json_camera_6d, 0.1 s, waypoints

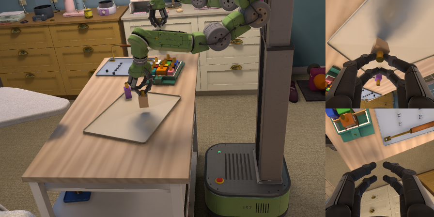R -22 -495 2008, 10 87 49, -88 -15 45, 14, tips 18 -15 146, 18 15 147, -18 15 146, -18 -15 146. L -97 -82 1492, -4 74 68, -86 32 -39, 11, tips 18 13 145, 18 -13 145, -18 -6 143, -18 5 143. Base. Camera 768, -9 -86 -49
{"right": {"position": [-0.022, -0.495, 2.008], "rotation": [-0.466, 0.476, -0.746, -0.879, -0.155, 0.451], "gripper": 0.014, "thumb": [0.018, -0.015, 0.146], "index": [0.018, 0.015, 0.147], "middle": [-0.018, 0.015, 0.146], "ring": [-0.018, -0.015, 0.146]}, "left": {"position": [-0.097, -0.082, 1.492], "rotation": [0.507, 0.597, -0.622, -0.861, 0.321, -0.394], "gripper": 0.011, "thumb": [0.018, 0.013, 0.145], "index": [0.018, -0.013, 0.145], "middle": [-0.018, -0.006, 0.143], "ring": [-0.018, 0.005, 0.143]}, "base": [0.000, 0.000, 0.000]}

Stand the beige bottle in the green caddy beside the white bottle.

{"right": {"position": [-0.022, -0.494, 2.008], "rotation": [-0.465, 0.478, -0.745, -0.881, -0.165, 0.444], "gripper": 0.014, "thumb": [0.018, -0.014, 0.146], "index": [0.018, 0.015, 0.147], "middle": [-0.018, 0.014, 0.146], "ring": [-0.018, -0.015, 0.146]}, "left": {"position": [-0.100, -0.117, 1.534], "rotation": [0.520, 0.596, -0.612, -0.853, 0.330, -0.404], "gripper": 0.000, "thumb": [0.018, 0.000, 0.139], "index": [0.018, 0.007, 0.136], "middle": [-0.018, 0.007, 0.137], "ring": [-0.018, -0.007, 0.136]}, "base": [0.001, 0.000, 0.001]}
